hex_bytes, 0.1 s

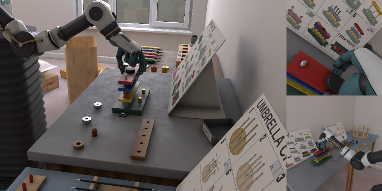R -35 314 937, 0 100 1, 99 0 -16, 38, tips 14 20 124, 24 73 125, 6 74 125, -10 44 55, -22 42 50. Base. Camera 1232, 1 40 92, 100 -3 0

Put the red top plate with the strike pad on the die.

800800800800800800C14800800800800800800800800800800800800800800800800800800
